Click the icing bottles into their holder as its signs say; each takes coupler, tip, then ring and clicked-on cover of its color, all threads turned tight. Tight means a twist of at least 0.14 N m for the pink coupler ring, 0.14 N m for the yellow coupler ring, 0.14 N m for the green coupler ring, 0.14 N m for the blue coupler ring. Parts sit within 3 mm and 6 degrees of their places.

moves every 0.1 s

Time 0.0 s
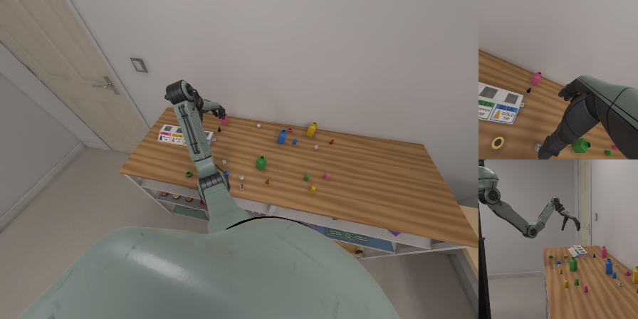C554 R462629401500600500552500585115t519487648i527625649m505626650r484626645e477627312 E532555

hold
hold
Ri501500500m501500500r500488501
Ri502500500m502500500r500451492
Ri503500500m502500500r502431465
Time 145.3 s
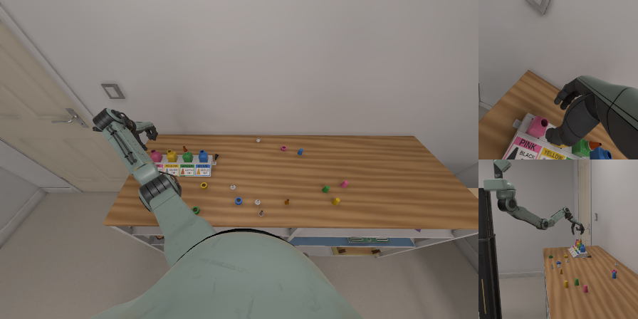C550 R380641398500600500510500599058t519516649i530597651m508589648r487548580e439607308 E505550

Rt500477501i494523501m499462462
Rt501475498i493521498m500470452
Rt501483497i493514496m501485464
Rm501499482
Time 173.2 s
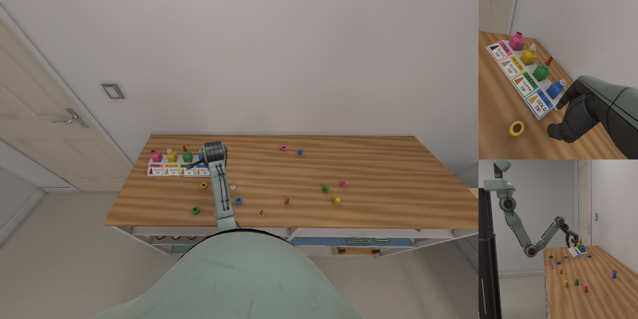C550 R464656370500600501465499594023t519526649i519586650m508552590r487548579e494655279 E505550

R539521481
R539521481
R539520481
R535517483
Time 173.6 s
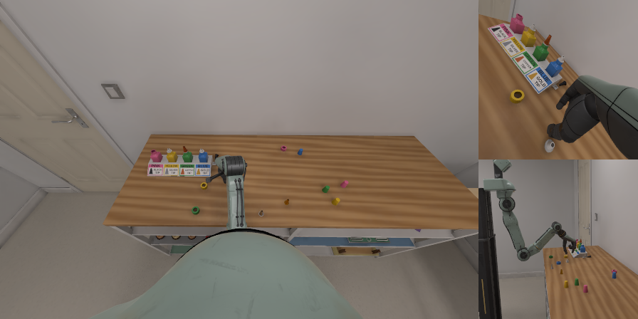C550 R481665362500600500465499594023t519526649i519586650m508552590r487548579e501659266 E505550

R529515486
R520511490
R511507495
R505504498
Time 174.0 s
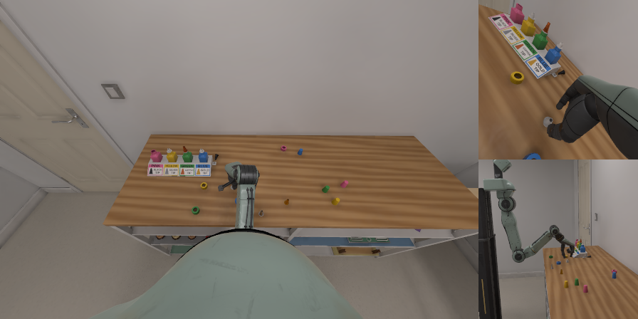C550 R491670357500600500465499594023t519526649i519586650m508552590r487548579e503661259 E505550

hold
hold
hold
hold
R500502500t500503500i500497500
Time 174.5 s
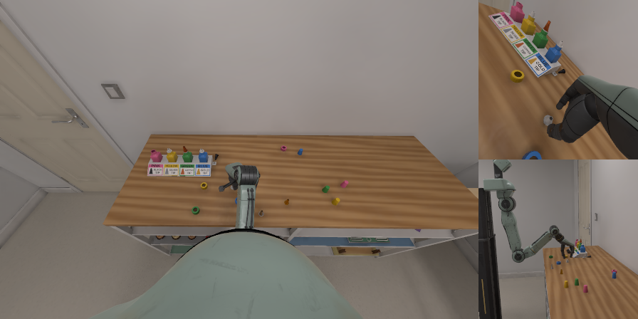C550 R491671357500600500465500594023t519527649i519586650m508552590r487548579e503661259 E505550

R499506500t500506500i501494500
R499511500t500506500i501494500
R499514500t500505500i501494500
R500512500t500505500i500494500
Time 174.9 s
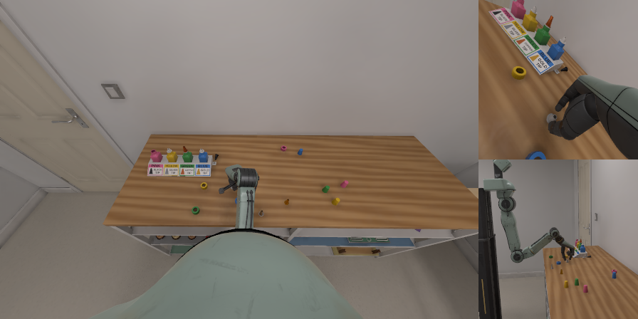C550 R491676357500600500465500594012t519534649i521578650m508552590r487548579e503661256 E505550

R500508500t500505500i500494500
Rt500505500i501494500
Rt500505500i501494500
Rt500505500i501494500
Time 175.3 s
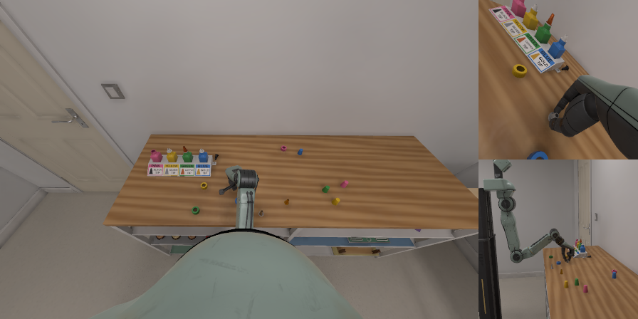C550 R491677357500600500465500594003t520540649i521571651m508552590r487548579e502661255 E505550

Rt500506500i501494500
Rt500502499i500498499
Rt501506498i501494498m500500498r500500499
Rt501510497i501491497m500499496r500500497
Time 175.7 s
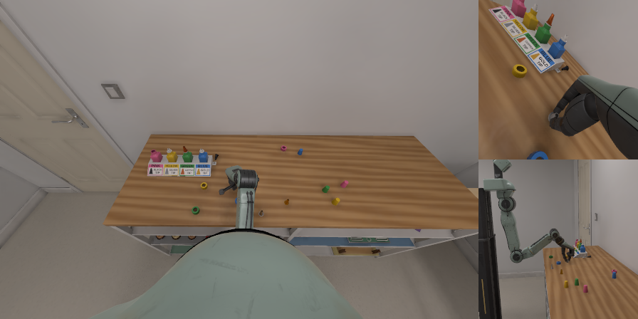C550 R491677357500600500465500594001t520541649i522570651m508552589r487548579e502661255 E505550

Rt501511496i502489496r500500496
Rt501511497m500500496r500500496
Rt501511497i502489497m500500496r500500497
Rm500500496r500500497
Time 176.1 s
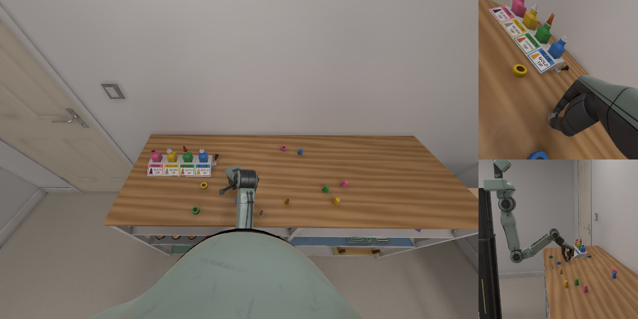C550 R491677357500600500465500594000t519542649i522569651m508552583r487549574e502661255 E505550

R500496500m500500496r500501497
R498491501
R493487503i501489496m500500496r500501497
R487484505
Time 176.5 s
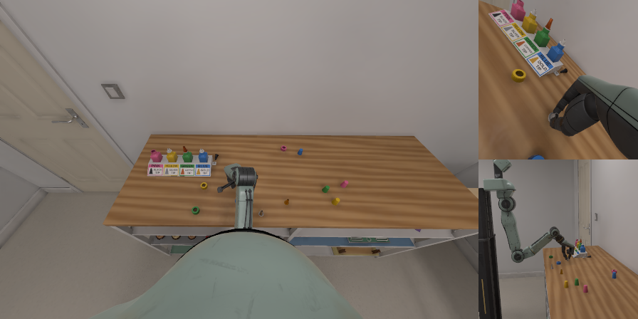C550 R489673358500600500465500594000t519541649i522569651m508552579r487550570e502661257 E505550

R477483509m500501497r500501497
R468483513
R460483516500499500500
R455483517t502511497m500502499r500501499
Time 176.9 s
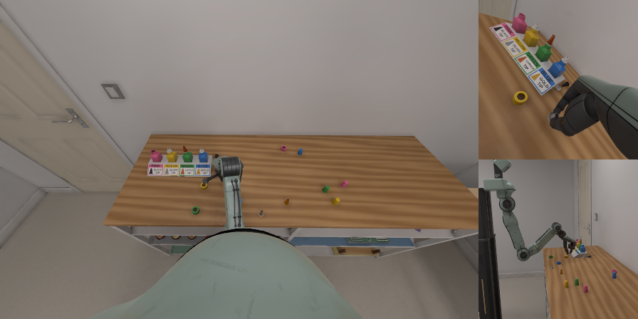C550 R474665363501600500464500593000t519541649i522569650m508553576r487551568e499659267 E505550

R453482518500499501500
R453482518500498501500
R453482518
R453483518500499500500
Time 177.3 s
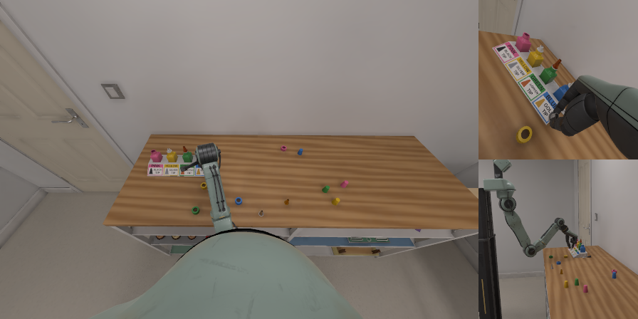C550 R452657371500600500463500593001t519541649i522569650m508555576r487551567e490654280 E505550

R453484518
R453484518501499501500
R453484519501498501500
R453485518
